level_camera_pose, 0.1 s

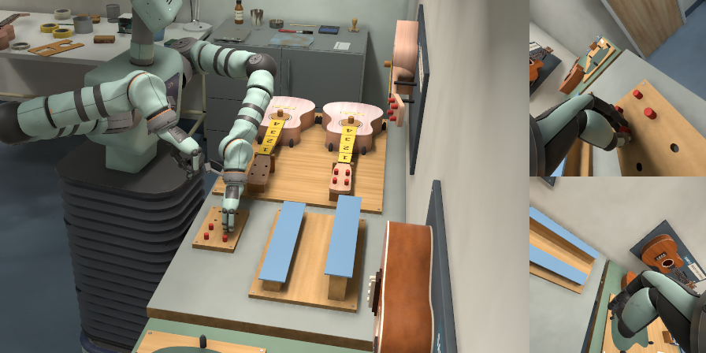R -154 647 1158, 0 100 0, 84 0 -54, 0, tips 17 37 67, 15 39 104, 5 37 62. L -80 916 1361, 0 100 0, 2 0 100, 8, tips 13 -27 105, 20 -48 106, 5 -48 105. Base. Camera 934, 1 49 87, 100 -2 0
R462662540500600500584500446000t500500500i500500500m500500500 L480729590500600500502500600008t500500500i500500500m500500500 B500500500

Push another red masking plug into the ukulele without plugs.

R461662540i500502501 L480727590500600500502500600000t501494499i499502500m500501500
